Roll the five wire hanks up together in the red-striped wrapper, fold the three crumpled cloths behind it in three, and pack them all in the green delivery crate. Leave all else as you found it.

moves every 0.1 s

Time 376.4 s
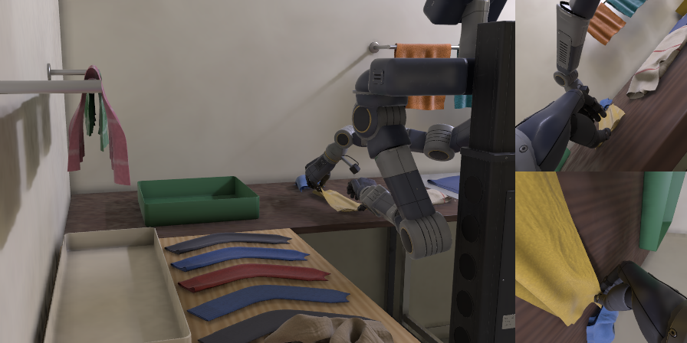C511 R555609745510569572411538476000t513541625i520551626m504549627r487547622l472549609e640559680 L581607686482566573487571431020t515471625i521435626m504436626r488436622l472433609e593593553

R498500498501500497500 L498493489497500502500e505494493
R498500499501500497500 L497491489496500502500e509493495
R498500498501500498500 L496490490495501503500e512494498
R498500498501500498500 L495489491494501503500
R498500498500500498500 L495488492494501503500
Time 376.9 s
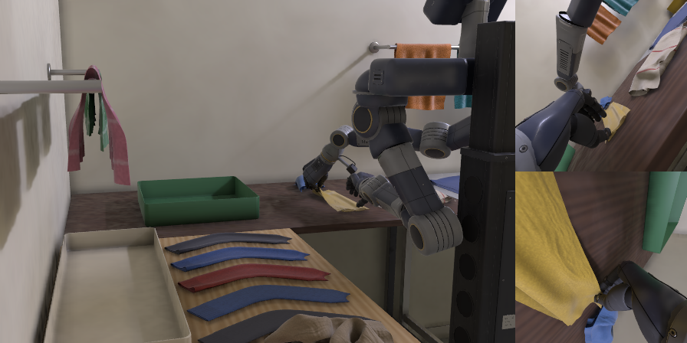C511 R554609745513567573412542477000t513541625i520551626m504550627r487547622l472549609e636557679 L579603681480571568483566427020t515471625i521435626m504436626r488436622l472433609e599590551

R499499499500500498500 L495488493494502503500
L496490493495502503500
R500499499 L497492495496501502500e500502503
L498495496e496503502
L499497498499500501500e497502501
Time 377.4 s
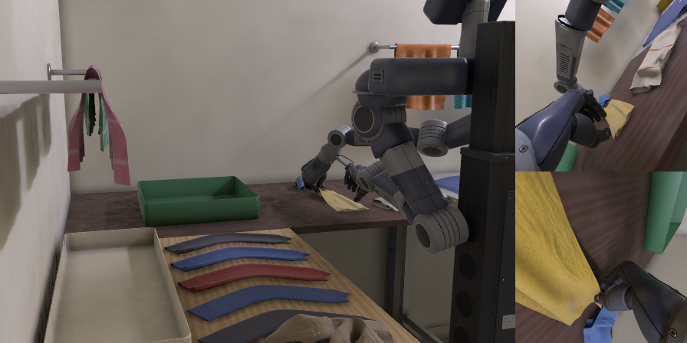C511 R553609744514567573413544477000t513541625i520551626m504550627r487547622l472549609e634556678 L577598677478576561479558421020t515471625i521435626m504436626r488436622l472433609e601590552

Le499501501
L501499499
hold
hold
Rt503516494i500492497m501496497r500503501l499503501 L500499500t500508500i500492500m500491500r500491500l500492500
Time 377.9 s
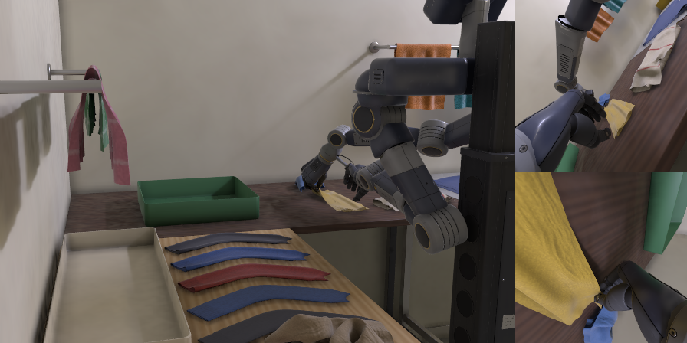C511 R553609744514567573413544477000t513541625i520551626m504550627r487547622l472549609e634556678 L576598677478576561478557421020t515471625i521435626m504436626r488436622l472433609e600589552

Rt502499499i501507501m500510500r500511501l498514502 L499498500499500500500t500512500i500488500m500487500r500490500l500488500
Rt502481500i500521501m500522500r499523502l499526501 L498497500499500499500r500489500
Rt501476500i500523500m500524500r500522500l501525499 L496496500498499498500
Rt500479500i500518499m500517499r501514499l502516498 L495494501497499498500
R500499499t500490499i500509499r501509498 L493492501497499498500e497511514
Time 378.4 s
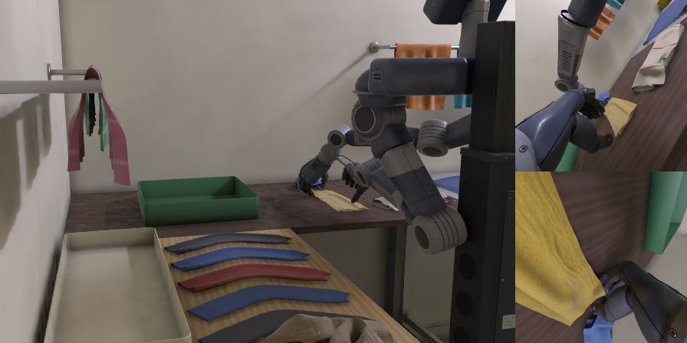C511 R553609744514567573413544477039t515520625i521572626m504574626r487572623l472577610e634556678 L575596677479578558480555419044t515483625i521423626m504423626r488423622l472421609e601592556

R498498498i500505499r500506499 L492491502497498498500e490514516
R496498497i500504500 L490490502496498497500e487516520
R495498497 L488489502495498496500
R494497497i500501500 L488488502495498496500
R493495496499501501500 L489488503496498496500
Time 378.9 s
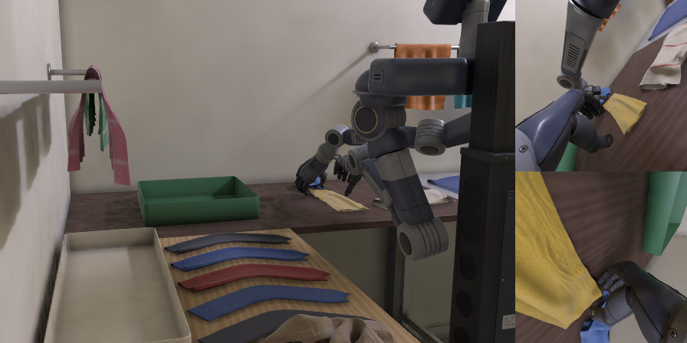C511 R550608744514567573413544477046t515517624i521578626m504577625r487578622l472579609e631554676 L569591679482584551486550414045t515483625i521423626m504423626r488422622l472421609e594600567

R494492496498502503500i500499500 L489489503496498496500
R495489496497503504500 L488490503495497497500
R497486496495504506500 L488490503496497497500
R498484496493506507500 L488491504497496497500
R501482497492507508500 L488493505497496497500
